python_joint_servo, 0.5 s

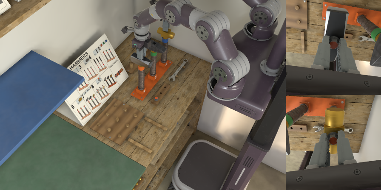R joints 3 57 6 84 0 32 163, 527 -214 298, 0 0 -100, 23 -97 0, 18. L joints -18 45 44 46 0 45 -164, 527 37 298, 0 0 -100, -4 -100 0, 17. Torso joints 945. Base. Camera -85 1027 1452, 32 -53 -79, -85 -53 1
right.servo_j([0.053, 1.001, 0.107, 1.474, 0.005, 0.559, 2.853])
right.gripper.move(0.018)
left.servo_j([-0.315, 0.784, 0.767, 0.804, 0.001, 0.783, -2.866])
left.gripper.move(0.017)
torso.move(0.945)
base.move(0.000, 0.000, 0.000)

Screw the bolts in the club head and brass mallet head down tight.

right.servo_j([0.054, 1.003, 0.108, 1.466, 0.006, 0.566, 2.635])
right.gripper.move(0.025)
left.servo_j([-0.315, 0.783, 0.765, 0.809, 0.001, 0.783, -2.643])
left.gripper.move(0.032)
